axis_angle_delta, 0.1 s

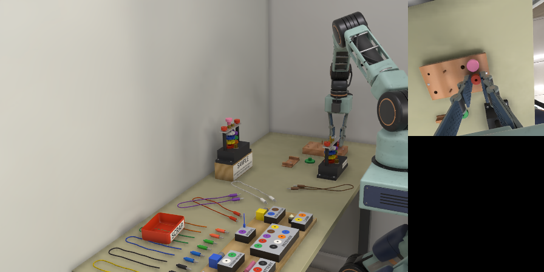R 340 -517 725, 0 0 -100, -100 -5 0, 21. Base. Camera -141 1310 1358, 49 -82 -31, -86 -50 -5

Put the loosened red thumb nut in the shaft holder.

position: 0.0 0.0 -1.2; rotation: -0.11 -0.09 -0.99 3.5; gripper: 1.2
